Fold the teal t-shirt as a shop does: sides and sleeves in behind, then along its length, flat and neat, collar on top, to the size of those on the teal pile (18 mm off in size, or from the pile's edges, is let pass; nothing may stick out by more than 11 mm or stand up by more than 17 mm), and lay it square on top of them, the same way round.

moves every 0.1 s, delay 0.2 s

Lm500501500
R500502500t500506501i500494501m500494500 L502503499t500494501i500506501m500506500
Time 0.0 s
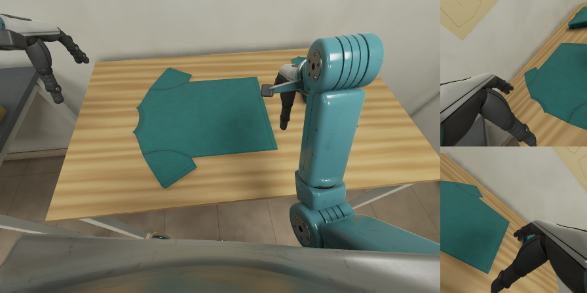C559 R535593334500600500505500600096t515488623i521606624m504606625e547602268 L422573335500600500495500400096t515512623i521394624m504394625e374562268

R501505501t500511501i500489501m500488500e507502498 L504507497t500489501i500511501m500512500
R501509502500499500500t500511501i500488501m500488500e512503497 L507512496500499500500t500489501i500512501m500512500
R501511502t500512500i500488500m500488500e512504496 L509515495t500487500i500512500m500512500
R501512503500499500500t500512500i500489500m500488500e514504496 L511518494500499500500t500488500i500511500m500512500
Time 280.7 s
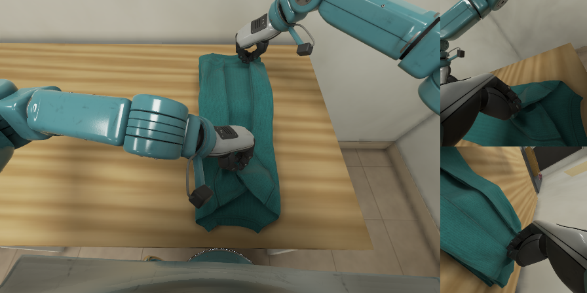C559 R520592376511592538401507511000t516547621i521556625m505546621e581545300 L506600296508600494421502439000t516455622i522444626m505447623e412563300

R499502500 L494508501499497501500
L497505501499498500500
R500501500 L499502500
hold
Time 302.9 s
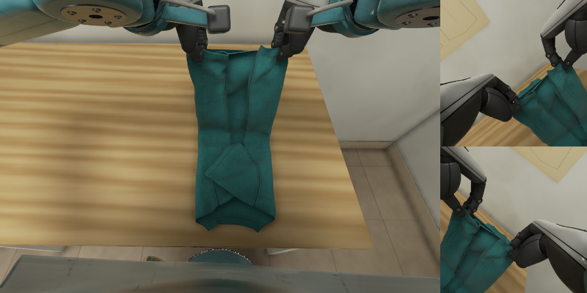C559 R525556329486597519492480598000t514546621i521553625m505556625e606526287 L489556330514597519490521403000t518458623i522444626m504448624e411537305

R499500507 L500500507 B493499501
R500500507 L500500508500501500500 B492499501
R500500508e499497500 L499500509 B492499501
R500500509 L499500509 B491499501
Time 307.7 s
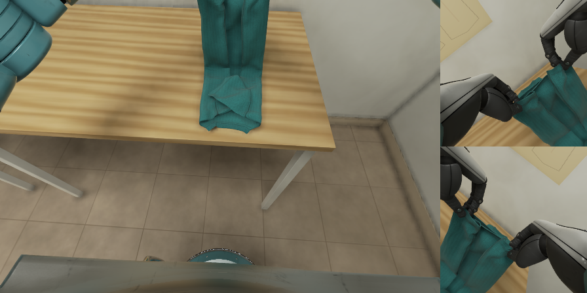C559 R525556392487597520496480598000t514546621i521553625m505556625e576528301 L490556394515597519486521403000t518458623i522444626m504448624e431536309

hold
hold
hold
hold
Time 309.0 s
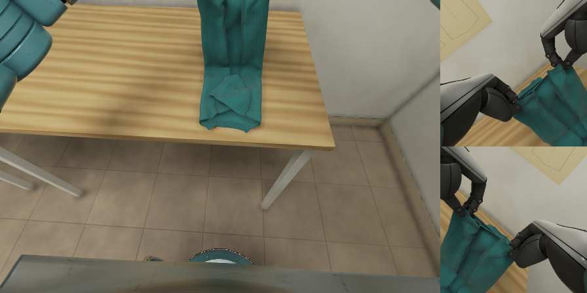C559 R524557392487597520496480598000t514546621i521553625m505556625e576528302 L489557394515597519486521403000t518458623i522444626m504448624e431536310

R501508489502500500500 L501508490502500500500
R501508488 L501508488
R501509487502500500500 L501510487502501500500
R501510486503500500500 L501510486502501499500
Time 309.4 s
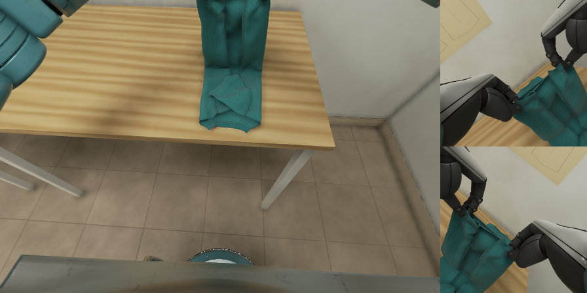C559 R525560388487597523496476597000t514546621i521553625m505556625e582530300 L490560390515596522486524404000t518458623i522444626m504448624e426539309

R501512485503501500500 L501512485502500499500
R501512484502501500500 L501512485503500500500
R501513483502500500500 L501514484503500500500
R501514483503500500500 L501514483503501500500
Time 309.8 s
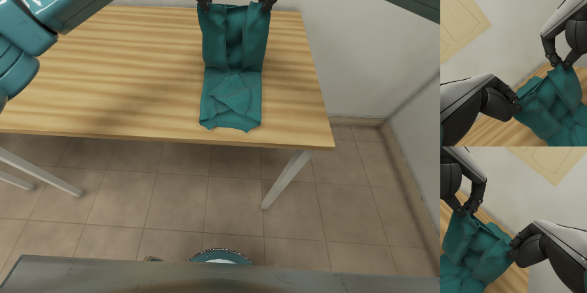C559 R525564382487596527497473596000t514546621i521553625m505556625e588533298 L490564384516596525486527405000t518458623i522444626m504448624e421544308

R500515482503500500500e514507493 L500515482503501500500
R500515481503500500500e512506494 L500515482503500499500
R500516481504500500500 L499516482504500499500e488510494
R499517482504500500500 L499517481504500500500
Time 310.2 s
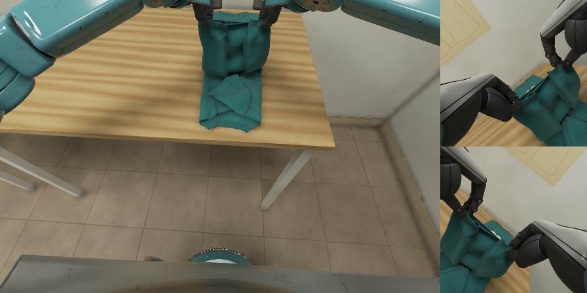C559 R526570375487594531497469595000t514546621i521553625m505556625e594536296 L490570377516594529485532406000t518458623i522444626m504448624e416549305

R499517482504500499500 L499517481504500500500
R499519481504500499500 L499518481504500500500
R499519481504500500500 L499518481504500500500
R499518482504500500500 L499518482504500500500
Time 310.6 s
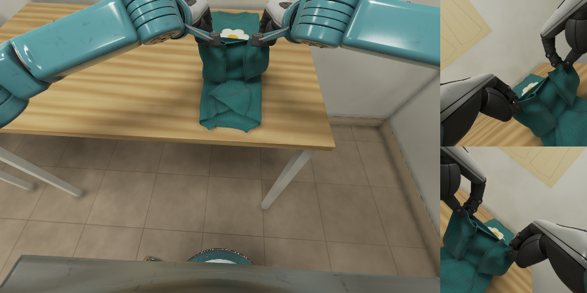C559 R525577367488592537497463593000t514546621i521553625m505556626e598541293 L490577369517592535485538408000t518458623i522444626m504448624e411555303

R499518482505500500500 L499519482504500500500
R498518482505500500500 L498518482504500500500
R498518482504500500500e504512495 L499517482504500500500
R499517482504500500500e502511496 L499517483504500500500
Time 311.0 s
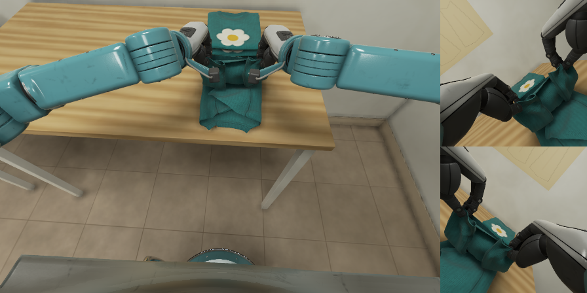C559 R525584359488590543497457590000t514546621i521553625m505556626e601548291 L490585361517590541485543411000t518458623i522444626m504448624e407562299

R499516483504500499500 L499517484504500500500
R499516484503500499500 L499516484504500500500e495511491
R499515485503500500500 L499515484503500499500e496509492
R499515485503500500500 L499514485503500499500
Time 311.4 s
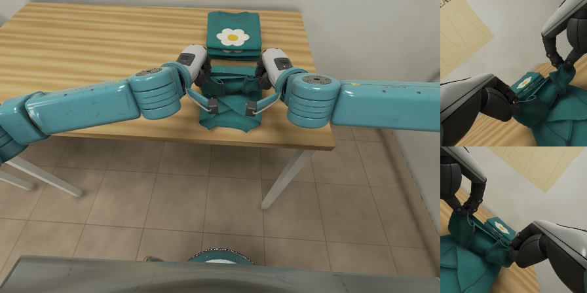C559 R524592352489587548496451587000t514546621i521553625m505556626e602553289 L489592354517587546486549414000t518458623i522444626m504448624e405568295

R499515486503500500500 L499515487503500500500
R499513488503500500500 L499514488503500500500
R500513489503500500500 L499513490502500500500
R499512491502500500500 L500512491502500500500
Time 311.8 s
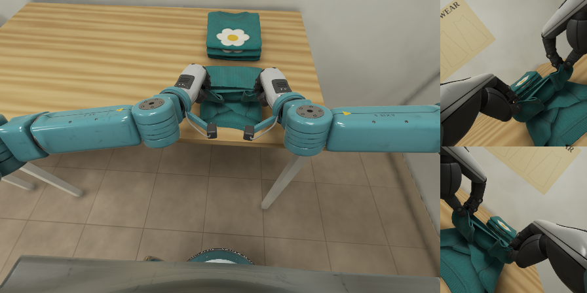C559 R524598346489584552496447585000t514546621i521553625m505556626e602559286 L489598348518584551486553417000t518458623i522444626m504449624e403572291

R499511492 L500511492
R499510493501500500500 L500510493501500500500
R500509494 L499508494501500500500
R500507496501500500500e499502500 L500507496
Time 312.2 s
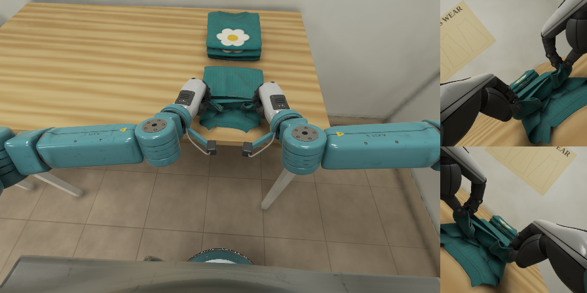C559 R524602342489583555496444583000t514546621i521553625m505556626e602564285 L488603344518583553486556418000t518458623i522444626m504449624e403576288

R500504498 L500504498
hold
hold
hold
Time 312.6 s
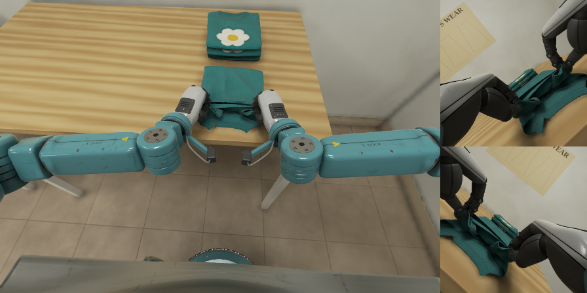C559 R524606340489582556496443582000t514546621i521553625m505556626e602565284 L488606342518582554486557419000t518458623i522444626m504449624e403578287

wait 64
R500500498501500500500 L500501498501500500500
R500500496 L500501497502500500500
R500501495502500500500 L500501495502500500500
R500502494 L499501495502500500500
R500502493502500500500 L499502494502500500500e499501498
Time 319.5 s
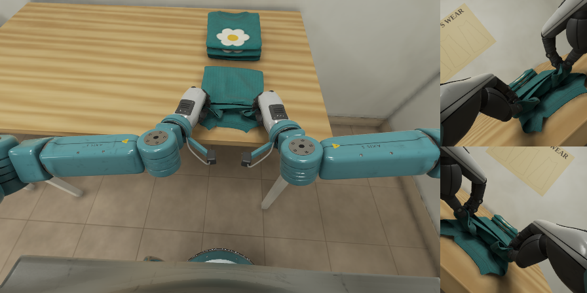C559 R524606339489582557496443582000t514546621i521553625m505556626e602566284 L488606341518582555486557419000t518458623i522444626m504449624e403579286

R499502493503500500500 L500503494503500500500e500501498
R499503493503500499500 L500504495503500500500
R500504493502500499500 L500505495502500500500
R500505494502500500500 L500505496502500500500
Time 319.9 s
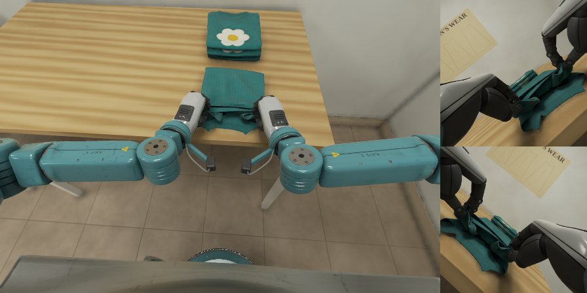C559 R523607337489580559496440580000t514546621i521553625m505556626e602568283 L488607339518580558486560422000t518458623i522444626m504449624e402580285

R500505495 L500504496
R500505496501500500500 L500504497501500500500
R500504498501500500500 L499503498
R500502499 L500502499
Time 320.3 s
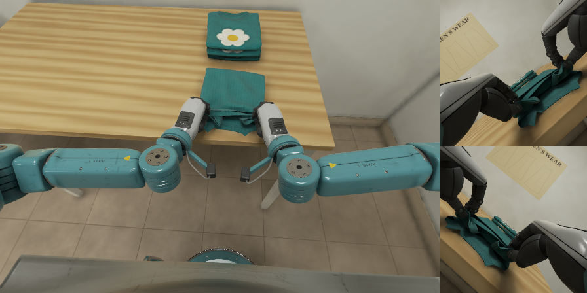C559 R523609334489578562496438578000t514546621i521553625m505556626e601570282 L488609337518578560486562423000t518458623i522444626m504449624e402581284

hold
L500500500
hold
hold
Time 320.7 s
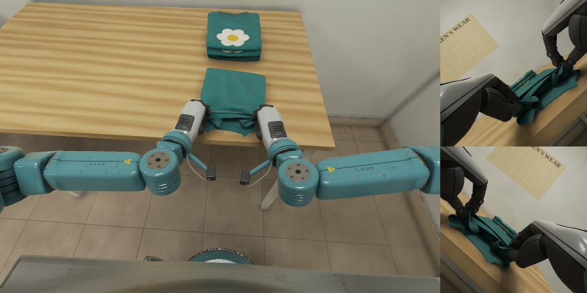C559 R523610333489577562496437578000t514546621i521553625m505556626e601571281 L488610337518578560486563424000t518458623i522444626m504449624e402582283

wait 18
R500495501500501500500 L500496502
R500491502499501500500 L500491503499501500500
R499488504498501500500 L500487504498501500500
R499486505497502500500e499490507 L500486504497501500500
R499483505497502500500e498489508 L500484506497502500500
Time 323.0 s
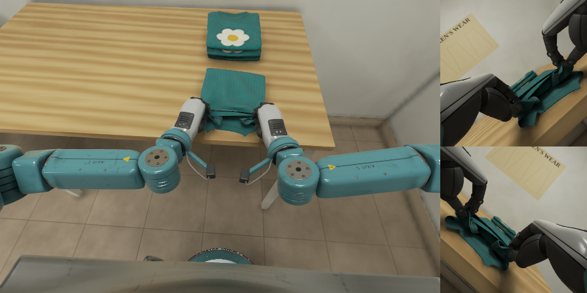C559 R523608334490578562497437578000t514546621i521553625m505556626e601570282 L488608338518578560486562423000t518458623i522444626m504449624e402581284

R500482506497502500500e499489507 L499482507497502500500
R500480507497502501500e500488507 L499480508497502500500
R500478508496502501500 L500478509496502500500
R500477510496501500500 L501477511496501500500
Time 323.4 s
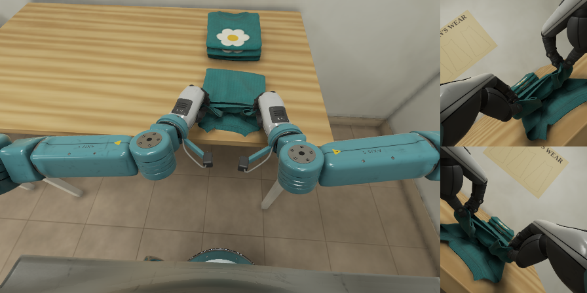C559 R523601336492581559499441581000t514546621i521553625m505556626e600566285 L488601340520580556484559421000t518458623i522444626m504449624e401577287

R500476511496501500500 L501476511496500501500e502481513
R501474512495501501500 L501474512496500501500e502478514
R501473513495501501500 L501473514495501500500
R502472515495501501500 L501473516495501500500
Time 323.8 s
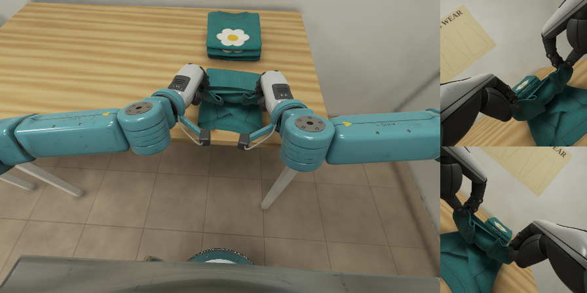C559 R523591340492584554501446584000t514546621i521553625m505556626e600560288 L488591344520584551482554418000t518458623i522444626m504449624e401570291

R501472516495500501500e500479506 L501473516495501501500
R502473517495500501500e500478505 L501473517495500501500
R502475519495501501500e498480505 L502474519495500500500
R502475520495501501500 L502475521495500500500
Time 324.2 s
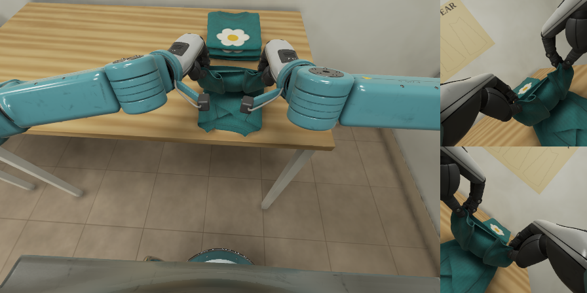C559 R524580346491588547502453588000t514546621i521553625m506556626e600551290 L489580350520587544480548414000t518458623i522444626m504449624e402561296

R502476522495500500500 L502477522494500501500
R503477523495500500500 L503477523494500501500
R504479524495500501500 L503478524495500501500
R504480524495500501500i498475486 L503480525496500501500
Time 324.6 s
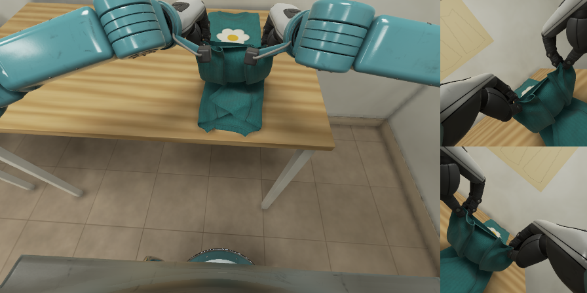C559 R525569354491591540503460592000t514546621i521553625m506556626e599543292 L489569359519591537480540411000t518458623i522444626m504449624e405552301

R504482525495500501500 L503482525496500500500
R503485524496500501500 L503485524495500500500
R503487523496500501500e490488505 L503487523496500500500e515484507
R503489522496500500500 L503488522496500501500
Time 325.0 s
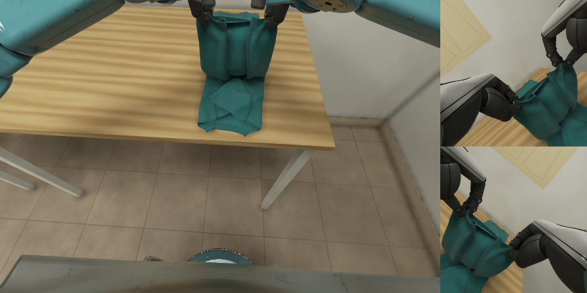C559 R526561364490594533504468595000t514546621i521553625m506556626e596538295 L491561369518594530480533408000t518458623i522444626m504449624e412546305

R503490521497500500500 L502490521497500501500
R503492520497500501500 L502492520497500500500
R503493519497500501500 L502493519497500500500
R502494517498500500500 L502494517
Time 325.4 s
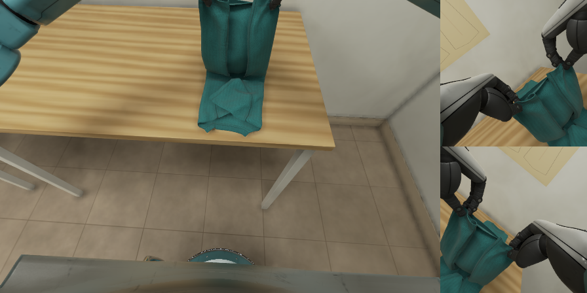C559 R527556374489596527504474596000t514546621i521553625m506556626e591534297 L492556378518596523479527406000t518458623i522444626m504449624e419540308

R502495516498500500500 L502495516498500500500
R502496513 L502496514498500500500
R502497510499501500500 L502498511
R501498506
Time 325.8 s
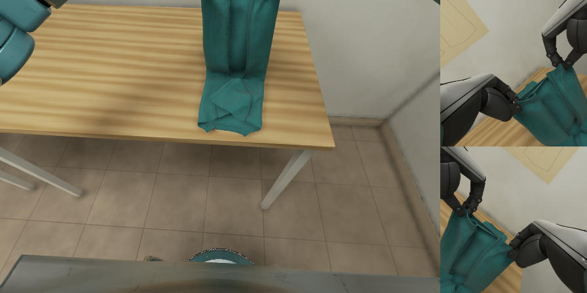C559 R528553381488597522504478597000t514546621i521553625m506556626e586532299 L493553386518597519479523405000t518458623i522444626m504449624e426536309

R500499502500500500500 L499499501
L499499500
hold
hold
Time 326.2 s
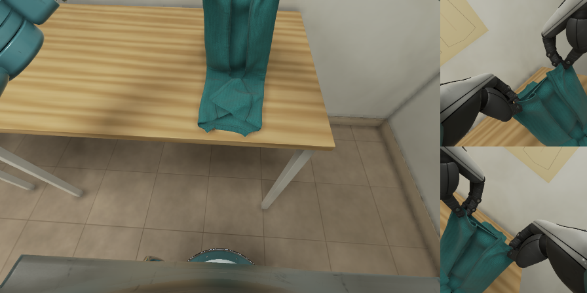C559 R529553384488597522504479598000t514546621i521553625m506556626e584531300 L493553389518597518479522405000t518458623i522444626m504449624e429535309

L500500500499500501500
hold
L500500500500500500500
hold
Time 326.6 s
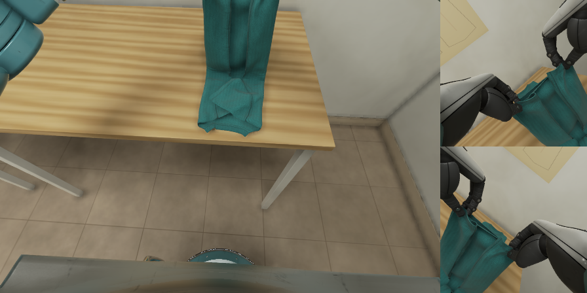C559 R529553384488597522504479598000t514546621i521553625m506556626e584531300 L493553389517597518479521405000t518458623i522444626m504449624e429535309

hold
hold
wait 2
R500498498 L501498497
R500495495 L501495495500499500500
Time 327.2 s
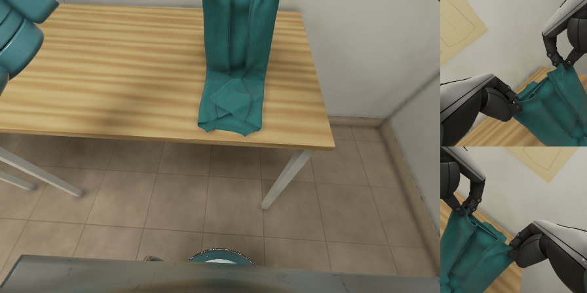C559 R529553384488597522504479598000t514546621i521553625m506556626e584531300 L493553389517597518479521405000t518458623i522444626m504449624e429535309

R500494492500499500500 L501494493
R500495491501499500500 L501495491501499501500
R500498490 L500497490
R499501489502500499500 L500500489501500500500
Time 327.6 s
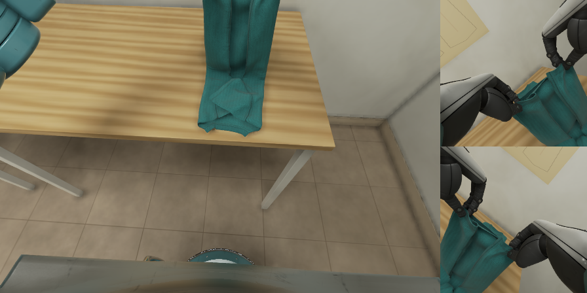C559 R529551382488597522503478598000t514546621i521553625m506556626e585531299 L494551386517597518480521404000t518458623i522444626m504449624e428534309

R499504488502500499500 L500504488502500499500
R499507487502500500500e510502496 L499506487502500500500
R498509486502500500500 L498509486502500500500
R498511485503499500500 L498512485503500500500
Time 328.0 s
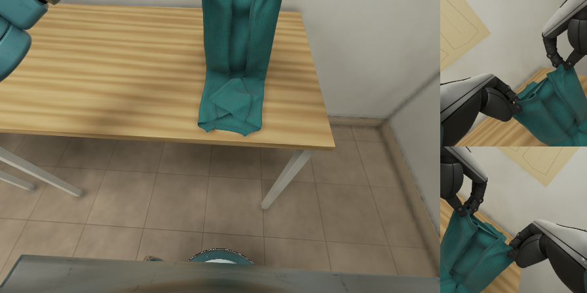C559 R528552377489596525503475597000t514546621i521553625m506556626e589532298 L493551382517596521480524405000t518458623i522444626m504449624e425536309

R498514484503499499500 L498514484503500499500e484508496
R498515483503500499500 L498514483503500499500e484509495
R498515483503500500500 L497514483503501500500
R497515483503500500500 L498515483503501500500
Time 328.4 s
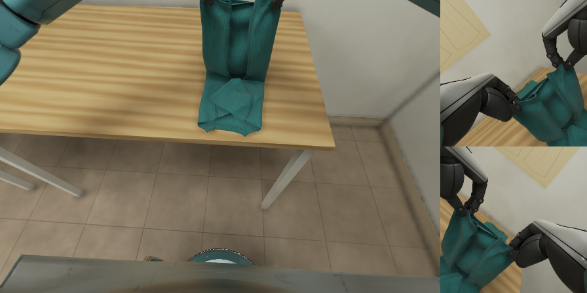C559 R528557370489595529502471596000t514546621i521553625m506556626e594534296 L492556375517595525481528406000t518458623i522444626m504449624e418540307

R498516483503500499500 L498516483503500500500
R498516483503500499500 L498516483504500499500
R498516483503500500500 L498516482504500499500
R498517483503500500500 L498518482503500500500
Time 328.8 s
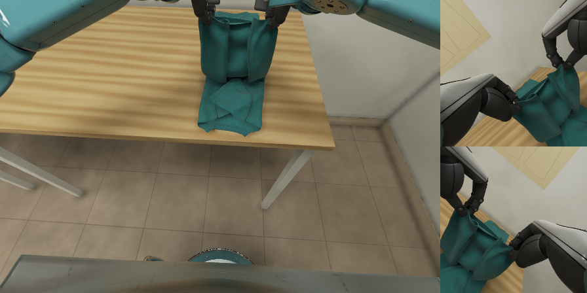C559 R527563363490593534502466594000t514546621i521553625m506556626e597539294 L492563368518594530480534408000t518458623i522444626m504449624e413545305

R498518483504500499500e505509496 L498518483503500500500
R498519483504500499500e505509496 L498518483504500500500
R498518484504500499500 L498518483504500500500
R498519484504500500500 L498519484504500499500e492512493
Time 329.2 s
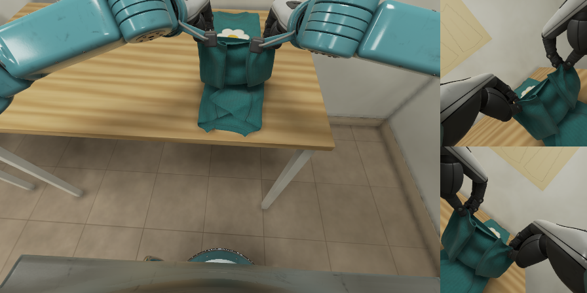C559 R526571356490591540502460592000t514546621i521553625m506556626e600544292 L491570360518592536480539410000t518458623i522444626m504449624e408551302

R498519484504500500500 L498519484504500499500
R498519484504500499500 L498519484504500500500
R498519485503500499500 L498519485503500500500
R498519486503500500500 L498519486503500500500
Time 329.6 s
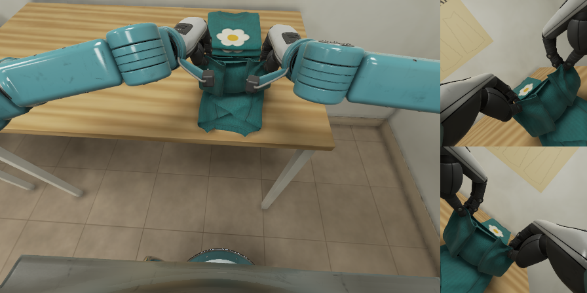C559 R525578349491589545502455589000t514546621i521553625m506556626e601549290 L490578353519589541481545413000t518458623i522444626m504449624e404557299

R498518486504500500500 L499518486504500499500
R499518487504500499500e499511497 L499518486504500499500
R499518487504500499500e499510497 L498518487504500500500
R498517488503500500500 L498517488504500500500
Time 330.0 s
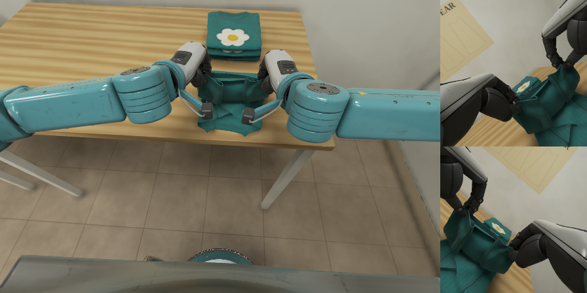C559 R524586343491586550501450587000t514546621i521553625m506556626e601556288 L489586347520586546481550415000t518458623i522444626m504449624e402563295

R498516489503500500500 L499516489503500500500
R499515490503500499500 L499516490503500500500e497509494
R499515490503500499500 L499515490503500499500
R499514491503500500500 L499513491503500499500
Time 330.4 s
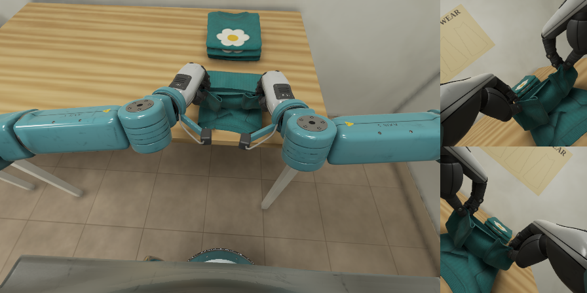C559 R524593338492583554501445584000t514546621i521553625m506556626e601561287 L488593343520584551481554418000t518458623i522444626m504449624e401569292

R499512492503500500500 L499512491502500500500
R499512492502500500500 L499512492502500500500
R499511493502500500500 L499511494502500500500
R499509494502500500500e497505499 L499510494502500500500
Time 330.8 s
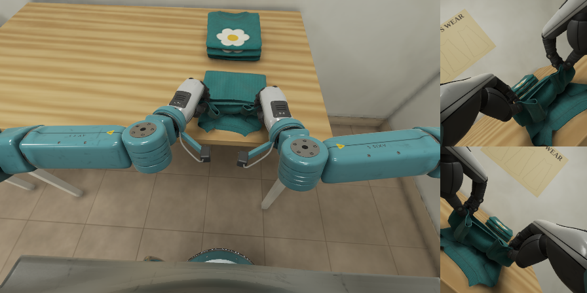C559 R523599335492581558501442581000t514546621i521553625m506556626e600566285 L488598339520582554482557420000t518458623i522444626m504449624e400573289

R499508495e497503500 L499508495502500500500
R499507496501500500500 L499507496
L500504498
hold
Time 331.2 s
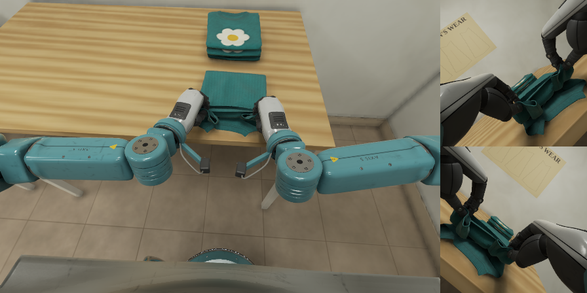C559 R523603332492580560501440580000t514546621i521553625m506556626e599568284 L488602336521580556482560422000t518458623i522444626m504449624e400576286

hold
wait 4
R500501499501500500500 L500501499501500500500
R500502498502500499500 L500503498502500500500
R500504496502500499500 L499505496502500499500
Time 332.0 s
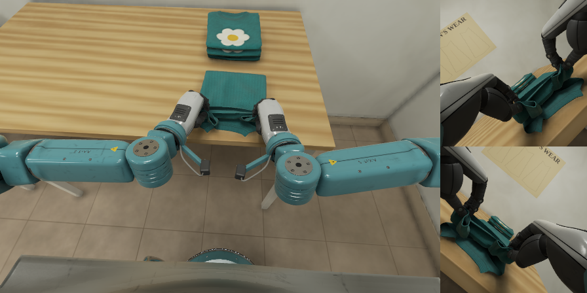C559 R523603332492580560501440580000t514546621i521553625m506556626e599569284 L488603336521580556482560422000t518458623i522444626m504449624e400577286

R500505495502500500500 L499505496502500499500
R499506495503500500500 L499505496503500500500
R499506496503500500500 L500506496503500500500
R500507496503500500500 L500508496503500499500
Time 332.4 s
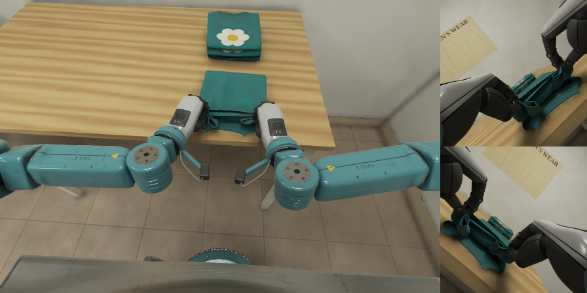C559 R523605331493578562500438578000t514546621i521553625m506556626e599571283 L487605335521578559482562424000t518458623i522444626m504449624e399578284

R500507497 L499508496
R500506497501501500500 L499507497502500500500e499501498
R499506498501500500500 L499506498
R499505499501500500500 L500505499501500500500
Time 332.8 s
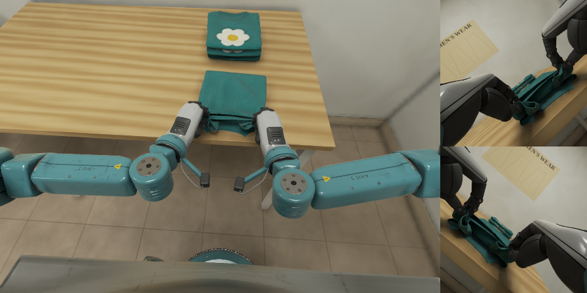C559 R523608329493576565500435576000t514546621i521553625m506556626e598573282 L487607333522576562483565426000t518458623i522444626m504449624e399581282

R500504499 L500504499
L500502500
hold
hold
